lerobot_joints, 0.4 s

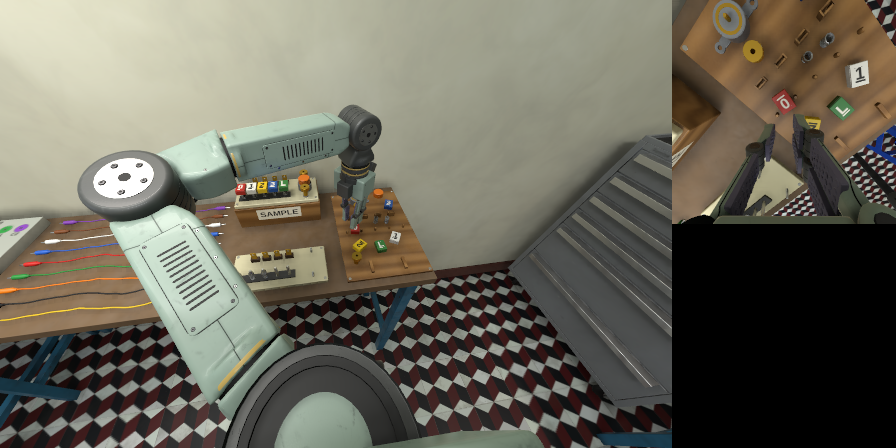R joints -45 108 84 111 71 89 -22, 662 -102 78, -1 1 -100, -71 -71 0, 22. Torso joints 594. Base. Head -7 47. Camera 235 -9 515, 68 -8 -73, -12 -99 0
{"j1.pos": -44.7, "j2.pos": 108.2, "j3.pos": 84.1, "j4.pos": 111.2, "j5.pos": 70.7, "j6.pos": 89.3, "j7.pos": -22.3, "grip.pos": 18, "t1.pos": 594.0, "forward.pos": 0.0, "left.pos": 0.0, "turn_left.pos": 0.0, "pan.pos": -6.8, "tilt.pos": 46.9}

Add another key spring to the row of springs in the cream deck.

{"j1.pos": -30.4, "j2.pos": 109.0, "j3.pos": 89.7, "j4.pos": 99.2, "j5.pos": 71.1, "j6.pos": 87.4, "j7.pos": -38.0, "grip.pos": 18, "t1.pos": 594.0, "forward.pos": -0.1, "left.pos": 0.2, "turn_left.pos": 0.0, "pan.pos": -6.8, "tilt.pos": 46.8}
